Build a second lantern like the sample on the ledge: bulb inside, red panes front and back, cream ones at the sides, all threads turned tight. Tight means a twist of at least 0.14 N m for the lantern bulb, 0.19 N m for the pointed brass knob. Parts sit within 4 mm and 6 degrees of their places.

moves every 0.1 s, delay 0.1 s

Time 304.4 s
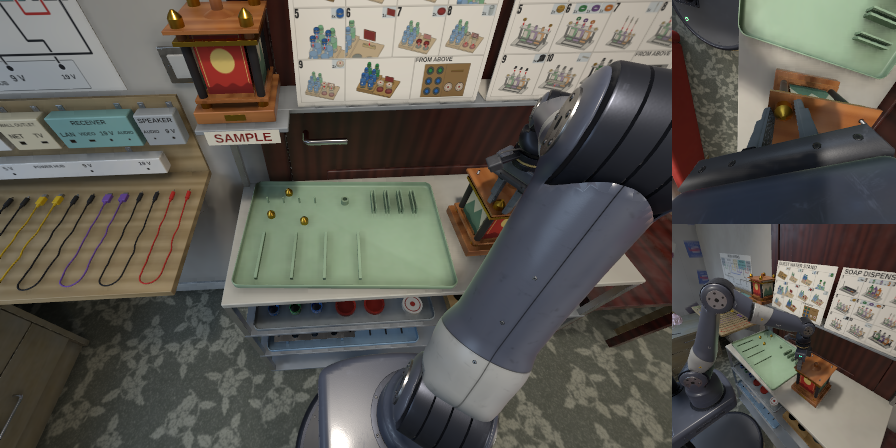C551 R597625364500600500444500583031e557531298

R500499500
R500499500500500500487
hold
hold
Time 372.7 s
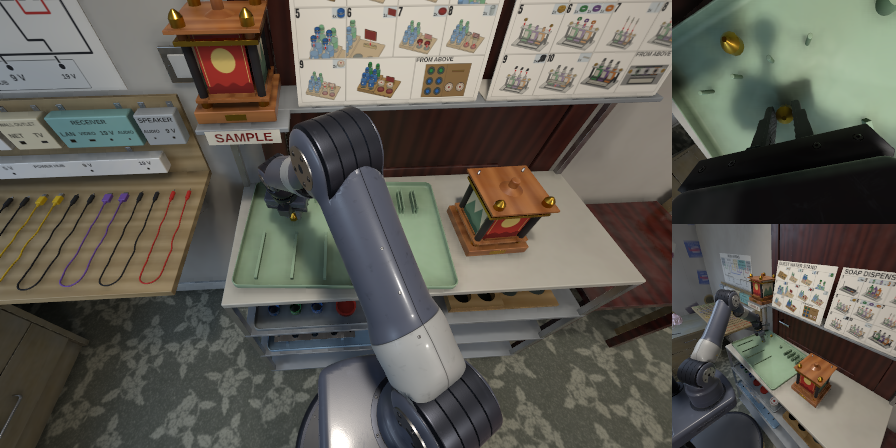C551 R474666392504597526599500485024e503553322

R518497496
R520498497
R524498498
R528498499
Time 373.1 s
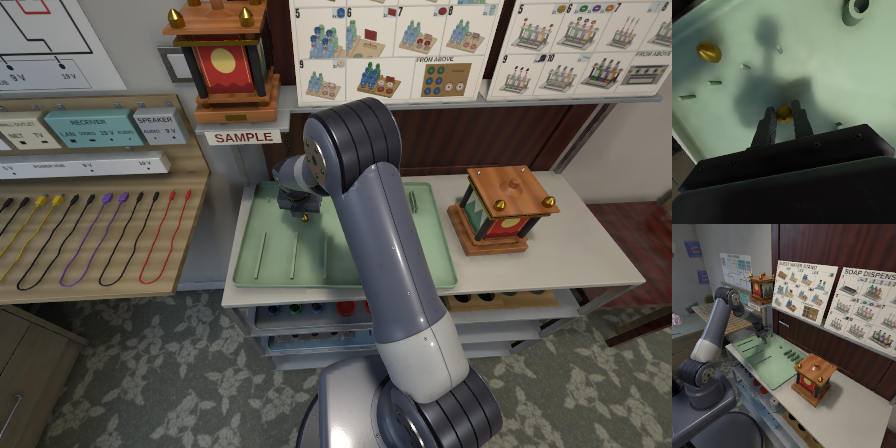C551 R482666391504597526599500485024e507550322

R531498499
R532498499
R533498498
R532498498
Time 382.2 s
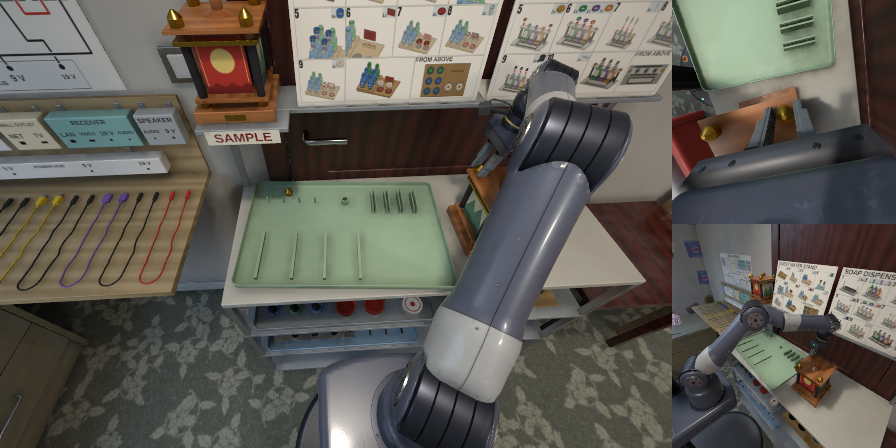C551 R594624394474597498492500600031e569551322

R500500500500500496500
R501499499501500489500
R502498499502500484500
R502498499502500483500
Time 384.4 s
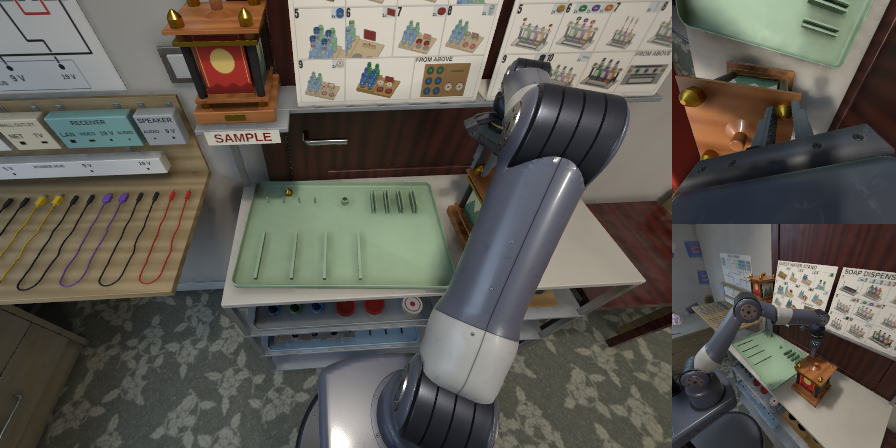C551 R595624394500600500464500593023e561545319

R500499499501552500500
R499499499500553501500
R499499499500553501500
R500499499500553500500
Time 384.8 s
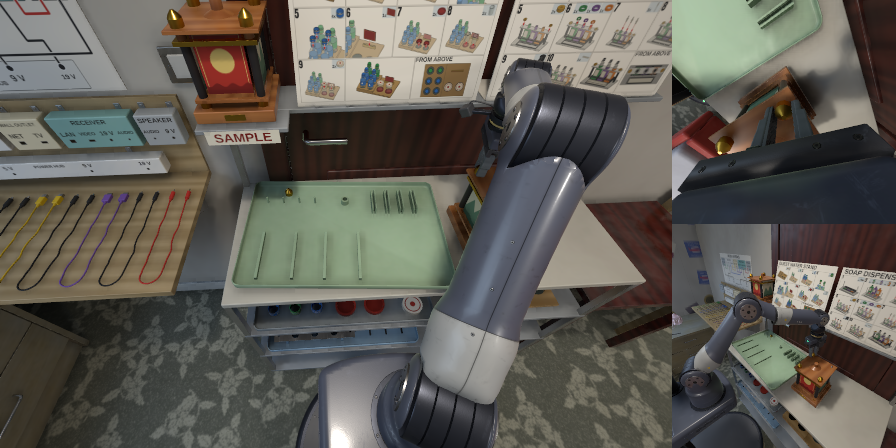C551 R595624394500600500541500591023e561545319

R500499499500552500500
R500499499500553500500
R500499500500553500500
R500499500500554500500
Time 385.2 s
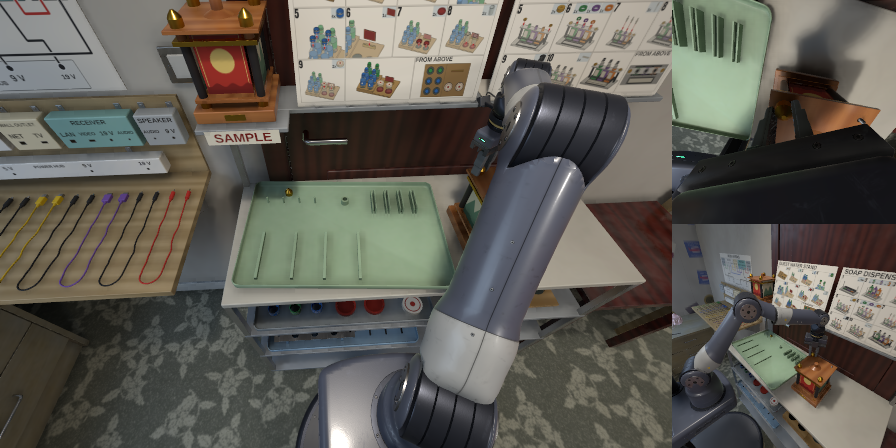C551 R595624394500600500594500535023e561545319

R500499500501553500500
R500499500501553500500
R500499500501553501500
R500499500500553501500
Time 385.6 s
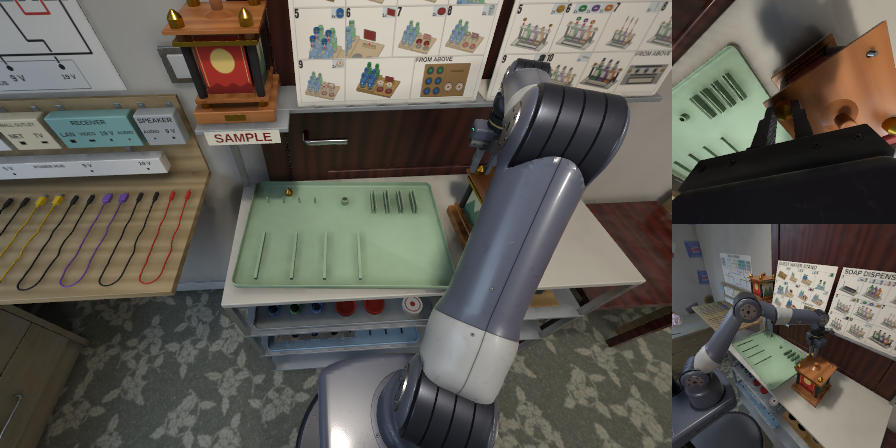C551 R595624394500600500590500457023e561545319

R500499500500553500500
R500499500501554500500
R500499500501553500500
R500499499500552500500
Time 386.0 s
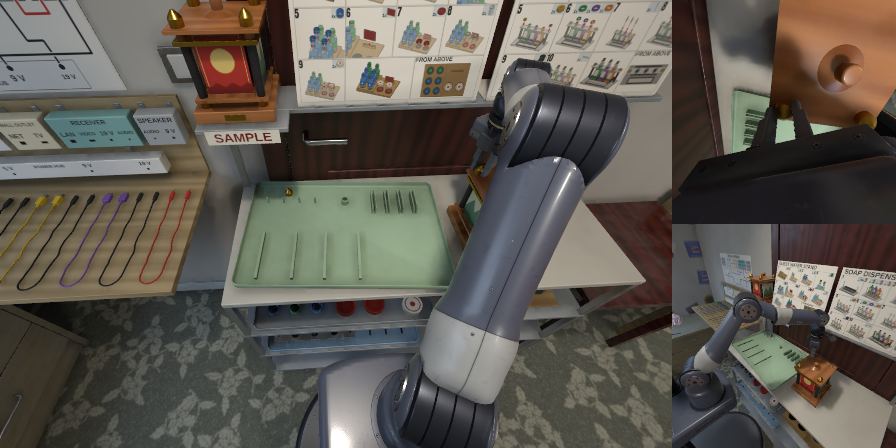C551 R595624394500600500533500405023e561545319

R500499499500553500500
R500499499500541500500
R500499499500520500500
hold
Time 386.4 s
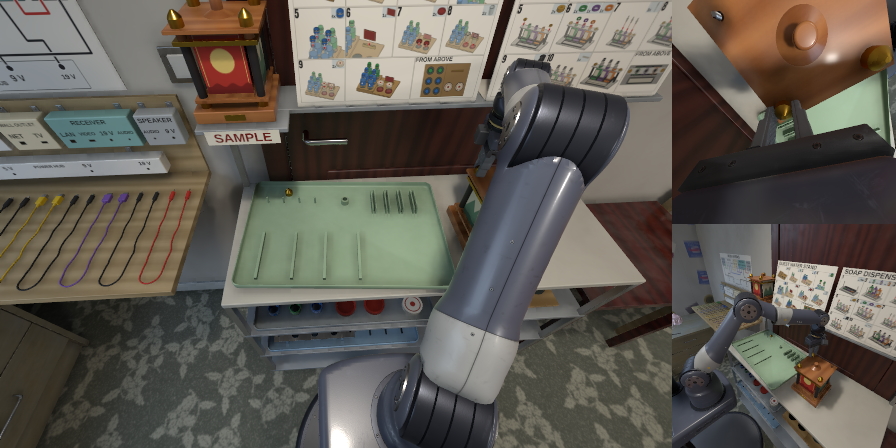C551 R595624394500600500477500403023e561545319

R500499499500501500500
hold
hold
R500499499501500500510
R500499499501500500507
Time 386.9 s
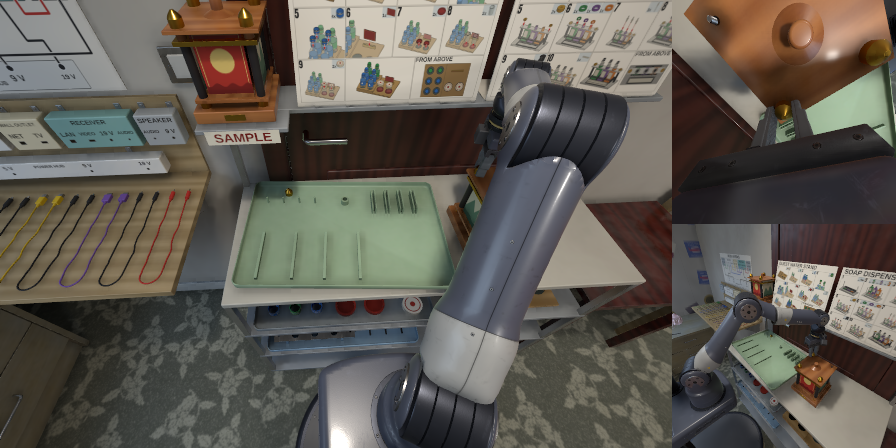C551 R595624394500600500476500403024e561545319

hold
hold
R500500499499488500500
R500500499500467500500
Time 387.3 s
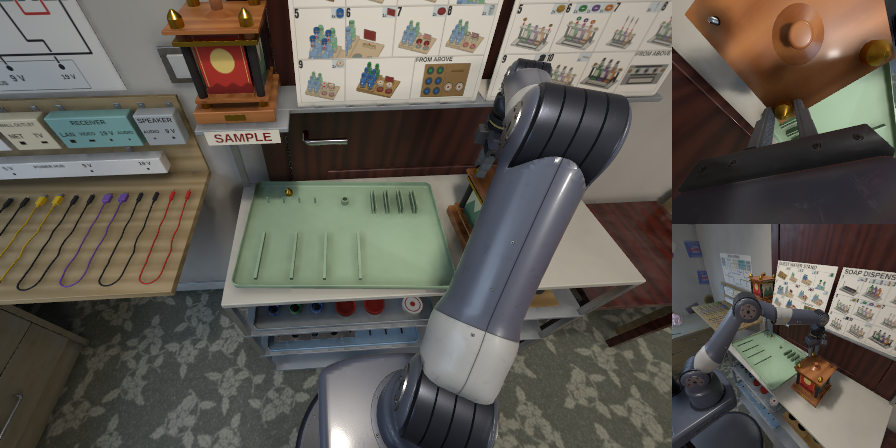C551 R595624394500600500478500403030e561545319

R500499499500452500500
R500498499500447500500
R500499499500447500500
R500500499500447500500
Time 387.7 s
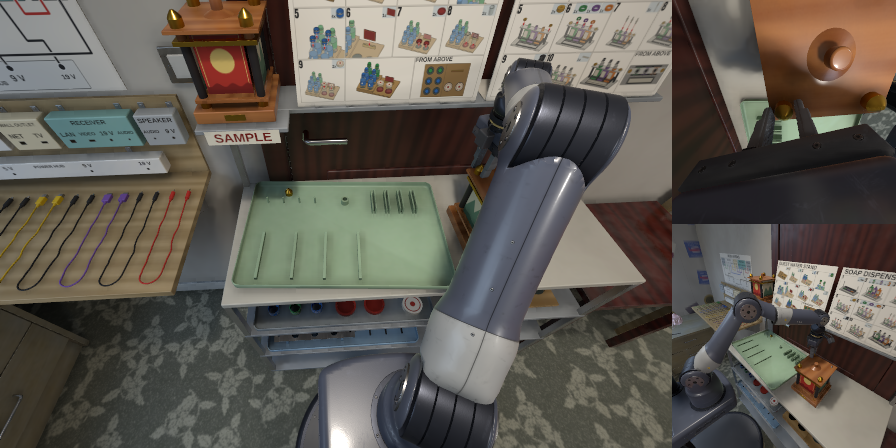C551 R595624394500600500546500411030e561545319

R500500499500448499500
R500499499500447499500
R499499499500447500500
R500499499500447500500
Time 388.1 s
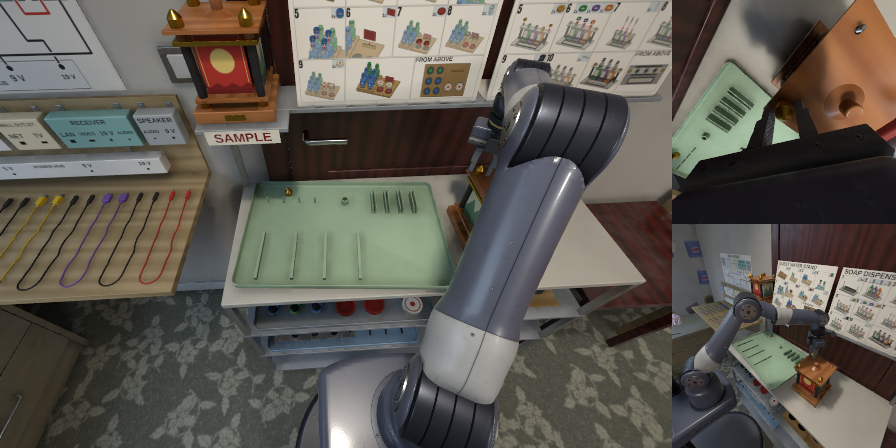C551 R595624394500600500596500471030e561545319

R500500499500447500500
R500499499500448500500
R500499499500447500500
R500499499500446500500
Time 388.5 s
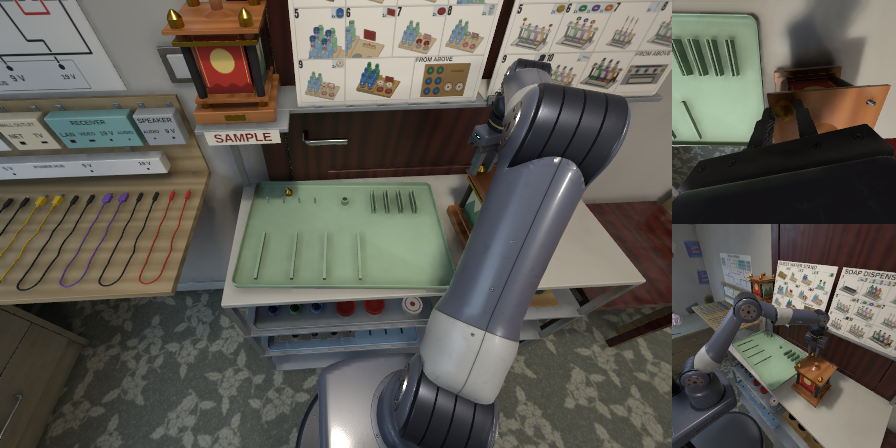C551 R595624394500600500588500547030e561545319

R500500499500447500500
R500500500500447500500
R500499500501447499500
R500499499501448499500
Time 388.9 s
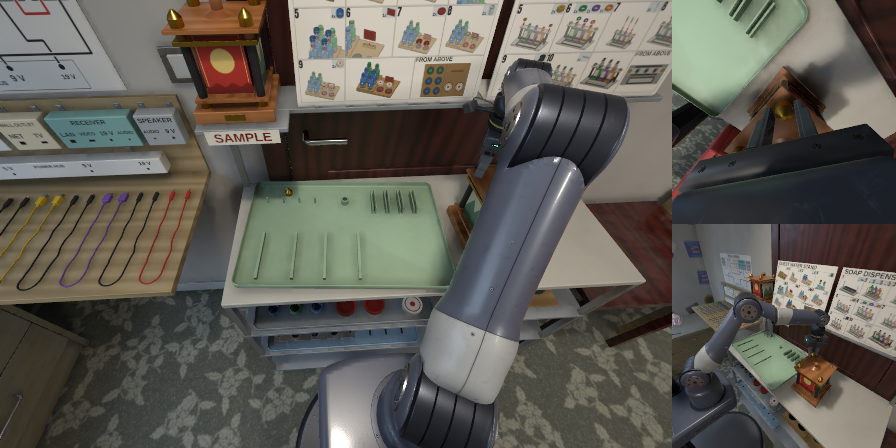C551 R595624394500600500527500596030e561545319

R499499498500447500500
R500499499500447500500
R500499499500459500500
R500499499500480500500
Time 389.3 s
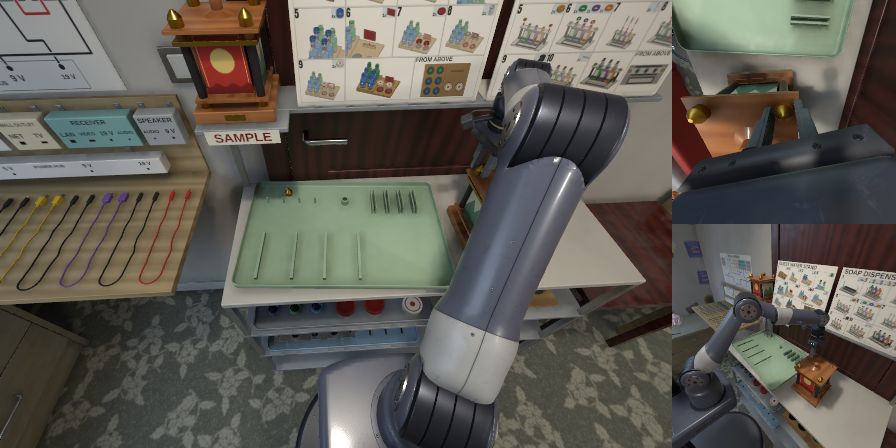C551 R595624394500600500453500588030e561545319

hold
hold
R500499499500500500487
hold
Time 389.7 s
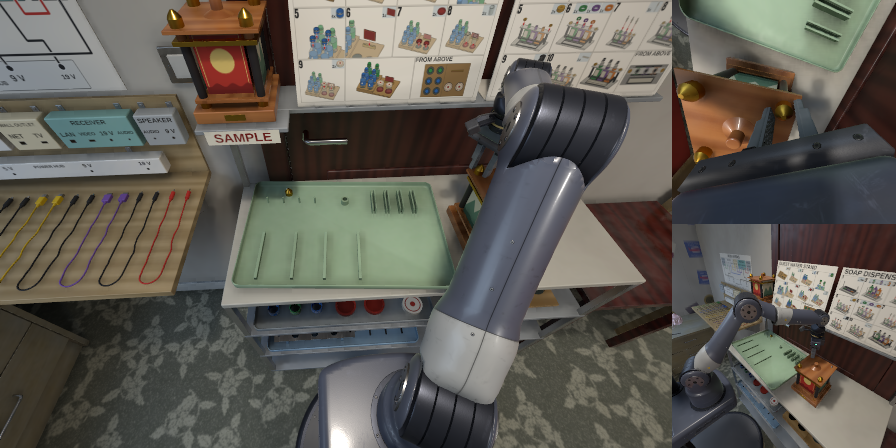C551 R595624394500600500444500583030e561545319

hold
hold
R500500499500504500500
R500500499500522500494
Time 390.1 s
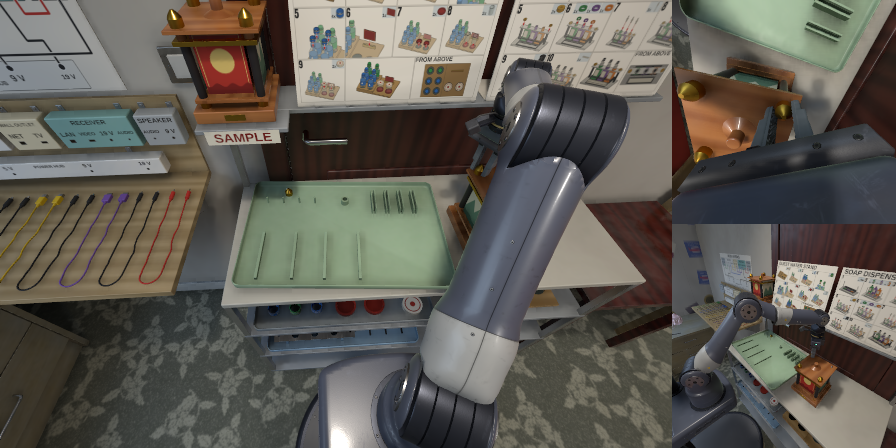C551 R595624394500600500444500583023e561545319

R500500499500542500500
R500500499500552500500
R500500499500553500500
R500500499500553500500
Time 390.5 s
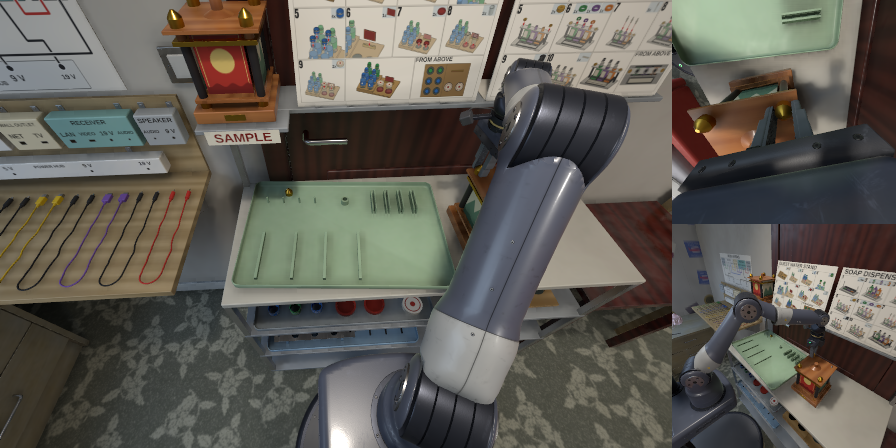C551 R595624394500600500502500600023e561545319

R500500499500553500500
R500500499500553500500
R500500499500553500500
R500500499500553500500
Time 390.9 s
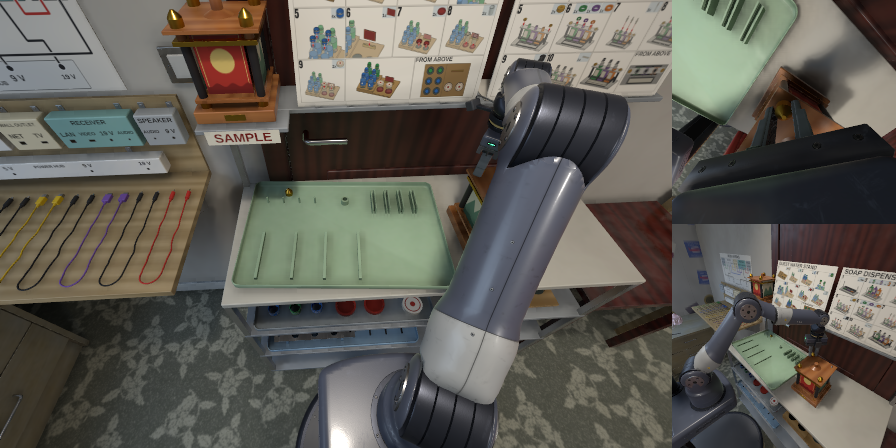C551 R595624394500600500573500568023e561545319

R500500499500553500500
R500500499500554500500
R500500499500553500500
R500500499500553500500
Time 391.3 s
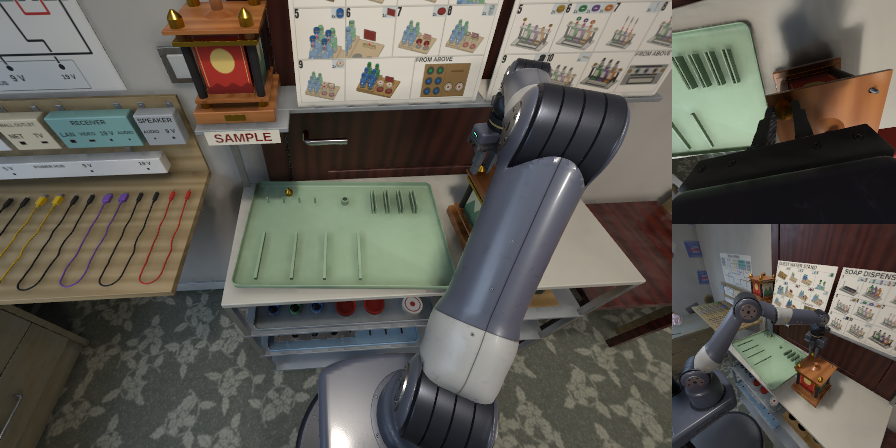C551 R595624394500600500600500495023e561545319

R500500499501552500500
R500500499501553500500
R500500499500553501500
R500500499500553501500
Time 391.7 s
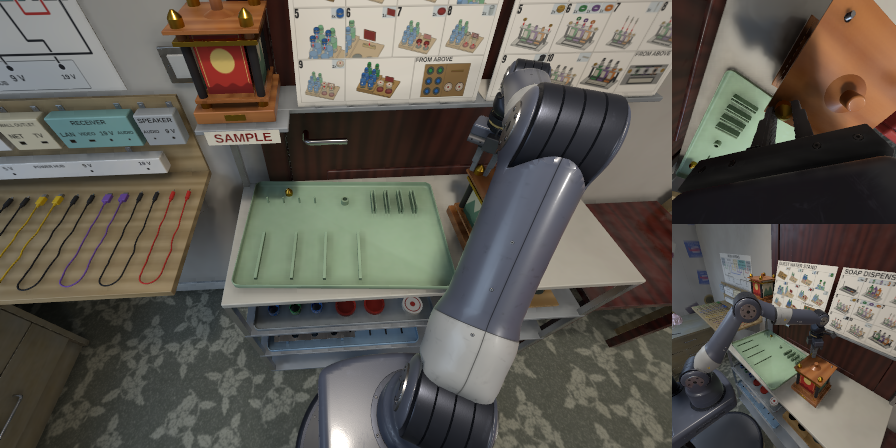C551 R595624394500600500567500426023e561545319

R500500499500553500500
R500500499500553500500
R500500499501550500500
R500500499501531500500
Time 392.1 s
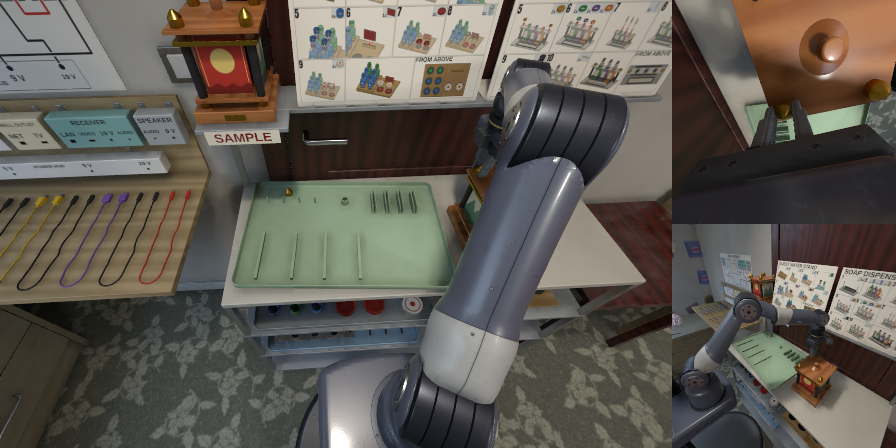C551 R595624394500600500494500400023e561545319

hold
R500500499500502500500
hold
hold
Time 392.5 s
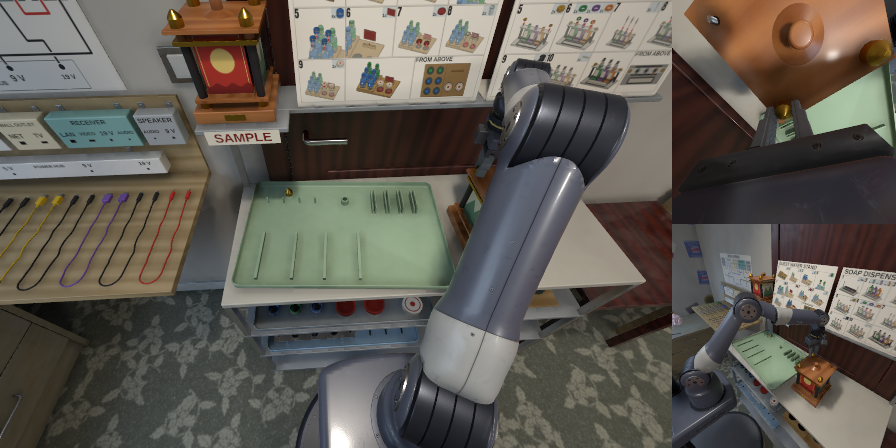C551 R595624394500600500476500403023e561545319

R500500499500500500510
R500500499500500500507
hold
hold
R500498499500496500500
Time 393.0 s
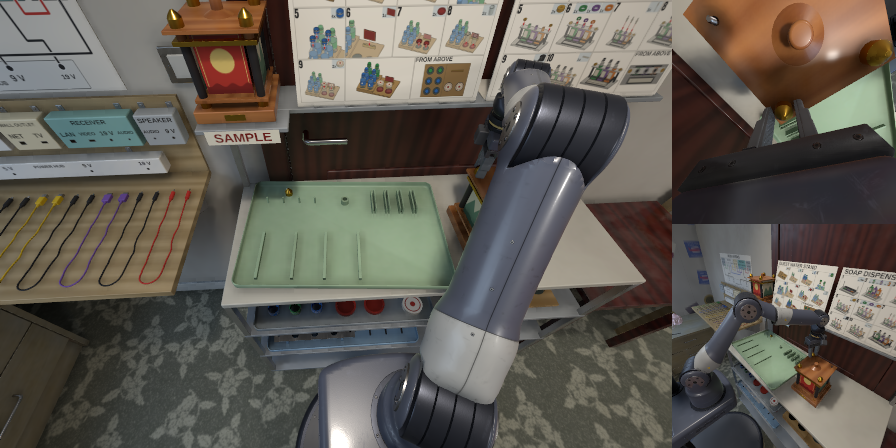C551 R595625394500600500476500403030e561545319

R500498499500478500500
R500499500500458500500
R500500500500448500500
R500500499500447500500
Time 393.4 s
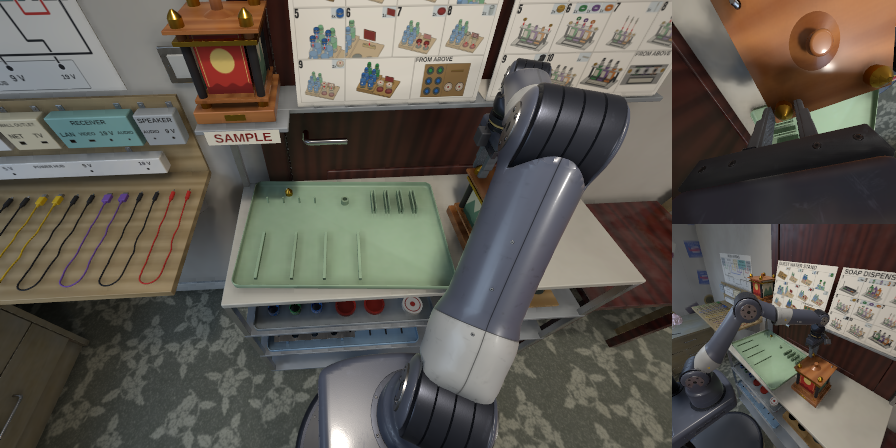C551 R595624394500600500518500402030e561545319

R500499499501447500500
R500499499501448500500
R500499499500448500500
R500499499500447499500
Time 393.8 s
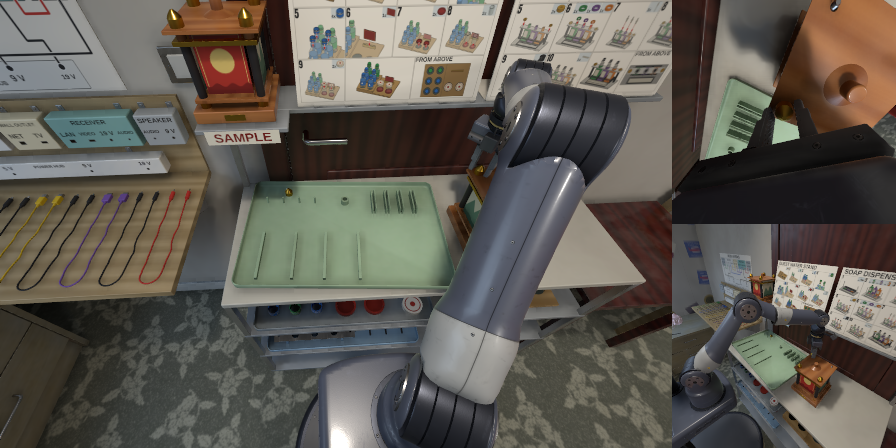C551 R595624394500600501582501443030e561545319

R500499499500447499500
R499499499500447500500
R499500499500447500500
R500500499500447500500
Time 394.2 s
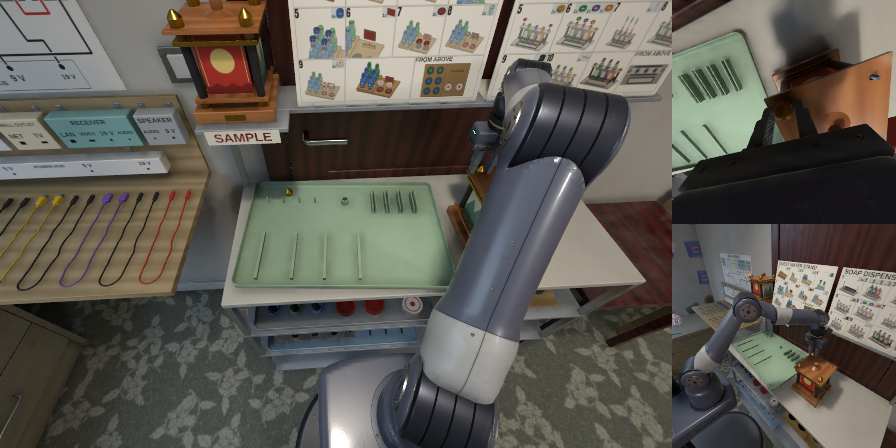C551 R595624394500600500598500520030e561545319

R500499499500447499500
R500499499500447499500
R500499499500447500500
R500499499500447500500
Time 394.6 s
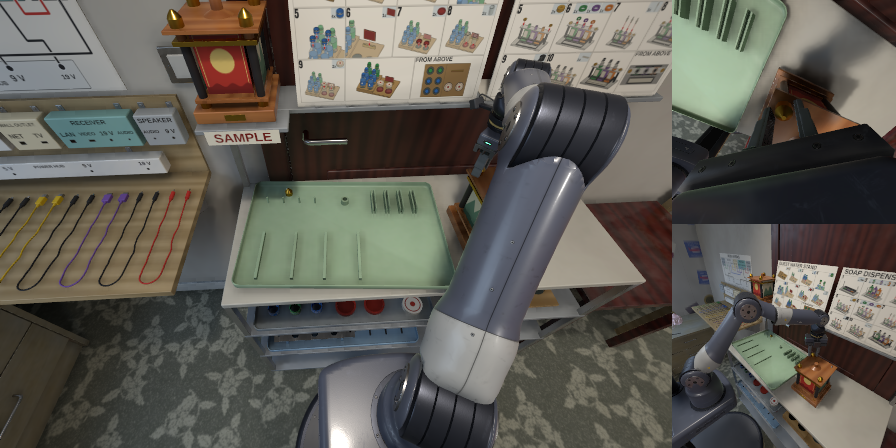C551 R595624394500600500555500584030e561545319

R500500499500447500500
R500499499500447499500
R500499499500447500500
R500499499500451500500
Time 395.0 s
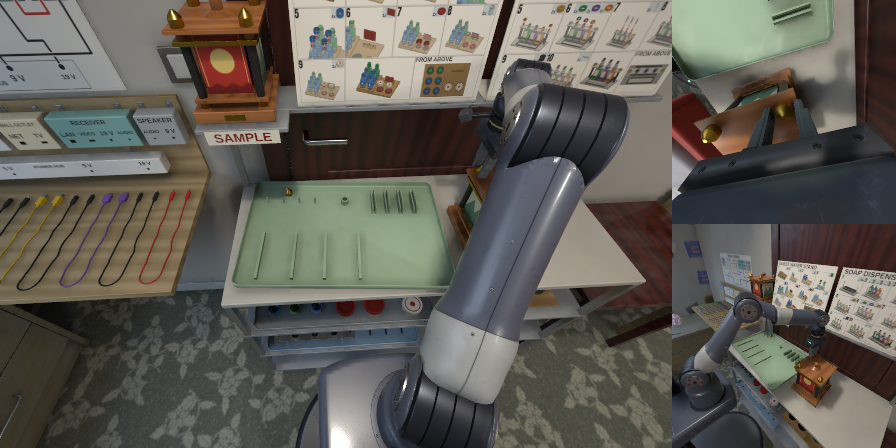C551 R595624394500600500478500598030e561545319

R500500499501469500500
R500499499501489500500
R500499499
hold
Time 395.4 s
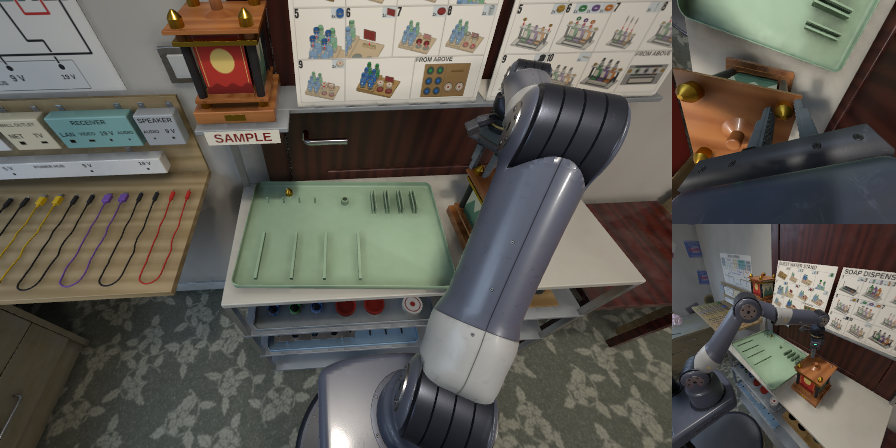C551 R595624394500600500443499583030e561545319

R499500499500501500487
hold
R500499499500500500500
hold
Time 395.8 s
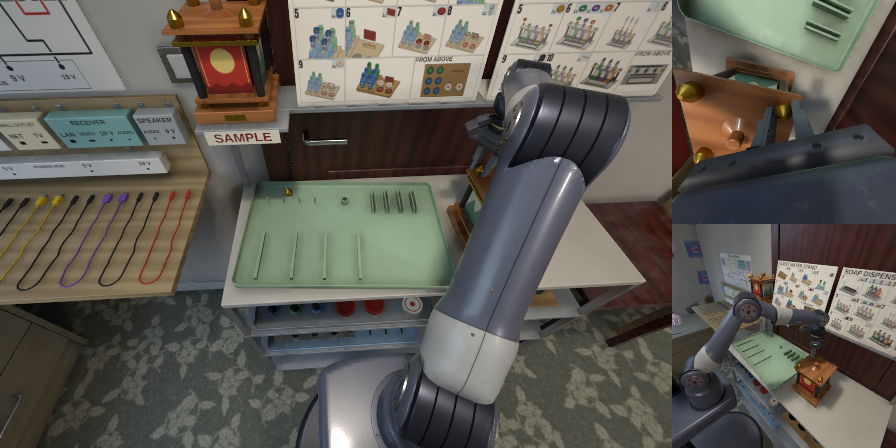C551 R595624394500600500444500583024e561545319

R500499499500504500500
R500499499500522500500
R500499499500541500500
R500499499500551500500
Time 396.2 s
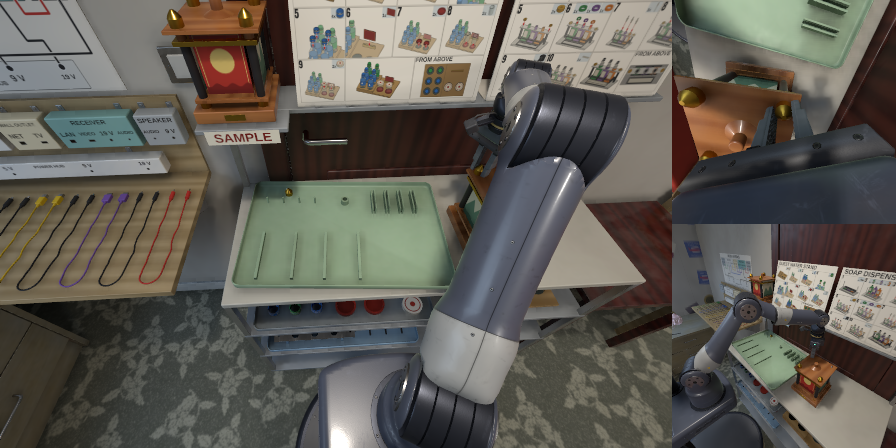C551 R595624394500600500464500593023e561545319

R500499499500553500500
R500499499500553500500
R500499499500553501500
R500499499500553501500
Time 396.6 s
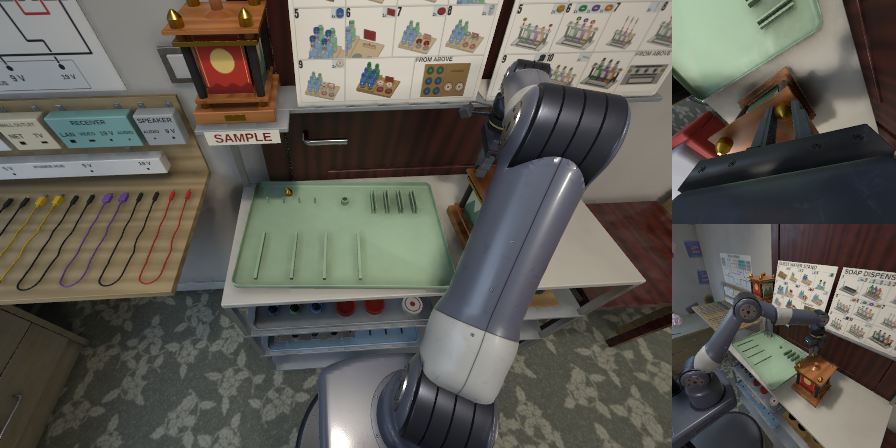C551 R595624394500600500541500591023e561545319

R500499499500553500500
R500499499500553500500
R500499499500553500500
R500499499500553501500
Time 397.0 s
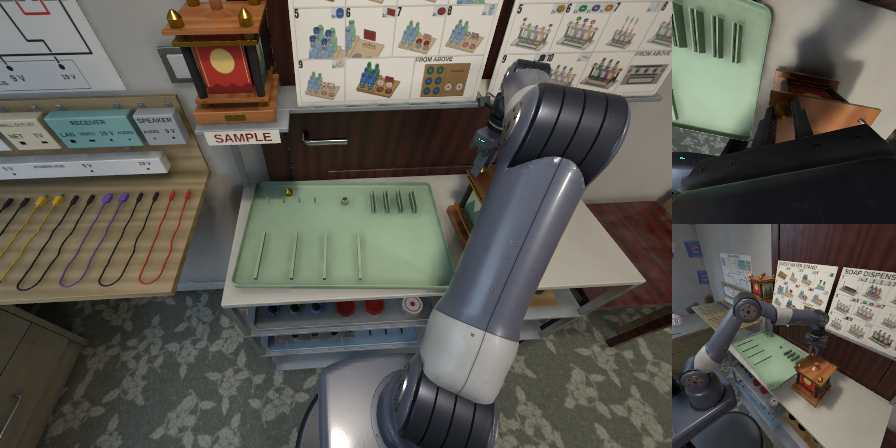C551 R595624394500600500594500535023e561545319

R500499499500553501500
R500499499500553500500
R500499499500553500500
R500499499500553500500
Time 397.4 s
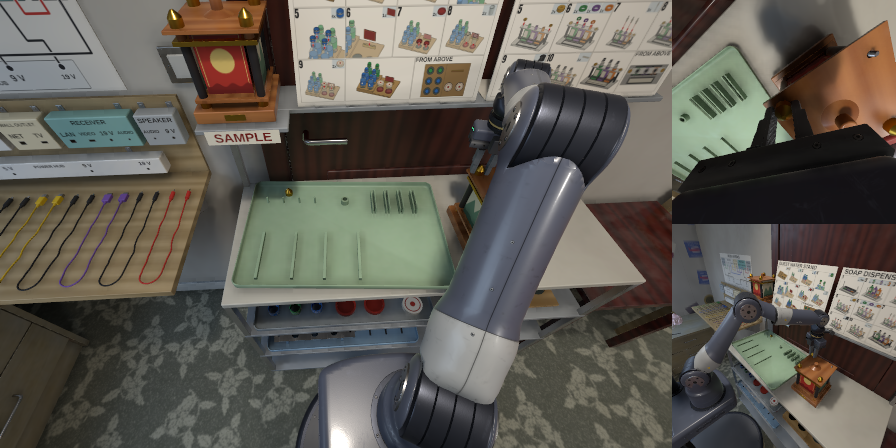C551 R595624394500600500591500458023e561545319

R500499499500554500500
R500499499500553500500
R500499499500553500500
R500499499501553500500
